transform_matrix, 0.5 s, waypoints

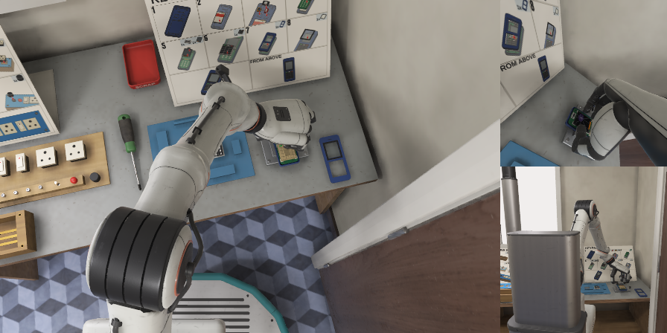R 628 -245 30, 0 -1 -100, 22 -97 1, 19, tips 24 38 155, 24 95 156, 9 62 106, -14 57 94, -31 56 84. Camera 230 -174 1054, 29 1 -96, 0 -100 -1
matrix: 0.975 0.224 0.001 0.628 0.224 -0.974 -0.013 -0.245 -0.002 0.013 -1.000 0.030; gripper: 0.019; thumb: 0.024 0.038 0.155; index: 0.024 0.095 0.156; middle: 0.009 0.062 0.106; ring: -0.014 0.057 0.094; little: -0.031 0.056 0.084

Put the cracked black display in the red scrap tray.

matrix: 0.974 0.224 0.001 0.628 0.224 -0.974 -0.014 -0.245 -0.002 0.014 -1.000 0.026; gripper: 0.013; thumb: 0.024 0.043 0.155; index: 0.024 0.091 0.156; ring: -0.014 0.057 0.093; little: -0.030 0.056 0.084
